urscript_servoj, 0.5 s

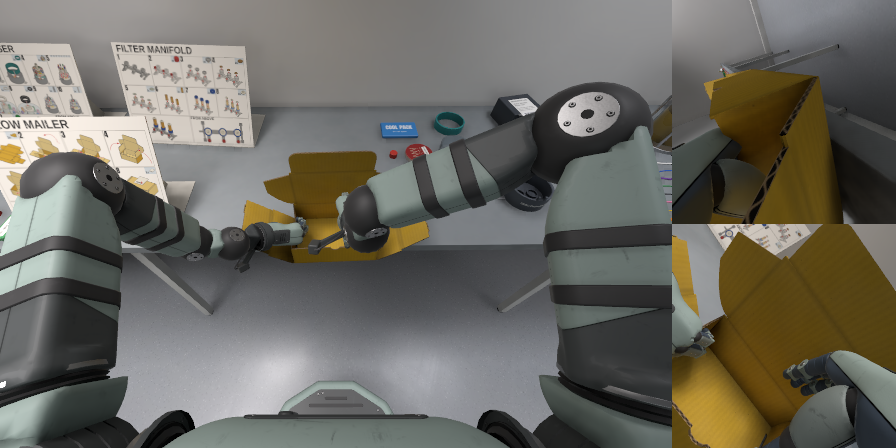R joints 117 7 56 116 58 35 8, 493 -18 941, 17 2 -99, 98 13 17, 81, tips 13 -10 103, 17 88 105, 4 90 105, -11 90 102. L joints 103 20 10 99 -44 17 -144, 552 106 841, 81 -9 -58, 14 99 5, 0, tips 13 -36 104, 18 -46 106, 3 -44 105, -10 -41 102. Torso joints 744. Base. Head 0 55. Camera 127 1 1466, 57 0 -82, 0 -100 0
servoj([2.0421, 0.1300, 0.9808, 2.0268, 1.0187, 0.6033, 0.1438]) # right
rq_move(0) # right
set_thumb([0.013, -0.010, 0.103]) # right
set_index([0.017, 0.088, 0.105]) # right
set_middle([0.004, 0.090, 0.105]) # right
set_ring([-0.011, 0.090, 0.102]) # right
servoj([1.7996, 0.3451, 0.1660, 1.7221, -0.7610, 0.2962, -2.5204]) # left
rq_move(255) # left
set_thumb([0.013, -0.036, 0.104]) # left
set_index([0.018, -0.046, 0.106]) # left
set_middle([0.003, -0.044, 0.105]) # left
set_ring([-0.010, -0.041, 0.102]) # left
set_torso([0.744])
set_base([0.000, 0.000, 0.0000])
set_head([-0.0004, 0.9597])

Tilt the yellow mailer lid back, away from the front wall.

servoj([2.0452, 0.1047, 0.9960, 1.9147, 0.9877, 0.5345, 0.0690]) # right
set_index([0.018, 0.089, 0.105]) # right
set_middle([0.003, 0.090, 0.105]) # right
set_ring([-0.011, 0.091, 0.102]) # right
servoj([1.7867, 0.3457, 0.1669, 1.7052, -0.7692, 0.2816, -2.5215]) # left
set_thumb([0.011, -0.072, 0.080]) # left
set_index([0.015, -0.016, 0.087]) # left
set_middle([0.004, -0.036, 0.100]) # left
set_ring([-0.010, -0.035, 0.100]) # left
set_base([0.000, 0.000, 0.0003])
set_head([-0.0002, 0.9583])
